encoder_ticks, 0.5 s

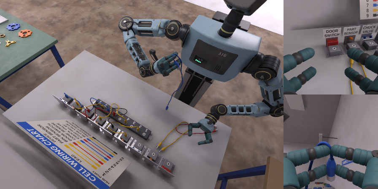R joints 39 79 -66 138 48 64 112, 320 -116 487, 8 64 77, 98 -17 4, 0, tips 19 -7 108, 19 7 107, -19 13 107, -19 -12 107. L joints -9 48 -45 131 133 46 -12, 438 128 143, 94 -21 -27, -22 -97 0, 48, tips 19 32 116, 19 -32 116, -19 -32 116, -19 32 115. Torso joints 771. Base. Camera 806 -30 930, -49 -24 -84, -52 85 6
2496,2944,1296,3620,2593,2771,3325,0,19,-7,108,19,7,107,-19,13,107,-19,-12,107,1941,2590,1538,3540,3563,2572,1906,48,19,32,116,19,-32,116,-19,-32,116,-19,32,115,771,0,0,2048

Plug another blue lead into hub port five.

2428,3157,1256,3580,2567,2944,3352,0,19,2,100,19,-7,96,-19,-2,96,-19,3,96,1942,2589,1538,3539,3564,2573,1904,48,19,32,116,19,-33,116,-19,-32,115,-19,33,115,771,0,0,2048
